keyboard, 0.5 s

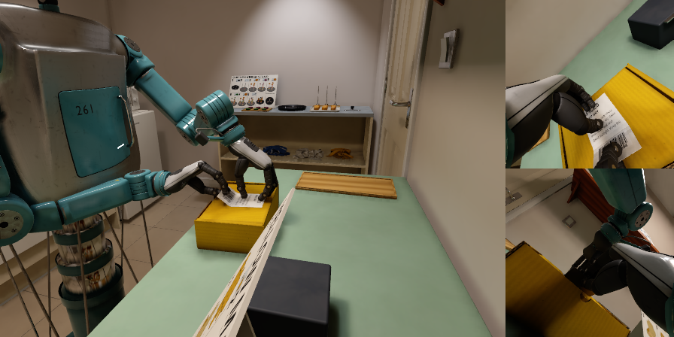R -81 281 664, 84 50 -22, 49 -86 -10, 0, tips 16 42 123, 21 52 125, 5 53 125. L -6 286 648, -7 100 1, -98 -7 21, 27, tips 15 -24 124, 20 -65 124, 4 -67 124. Base. Camera 1162, -1 32 95, 100 3 0

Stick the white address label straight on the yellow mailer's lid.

R> thumb -1 -12 6 index 2 9 4 middle 0 4 2 L> z7 index 2 -5 2 middle 0 -2 1
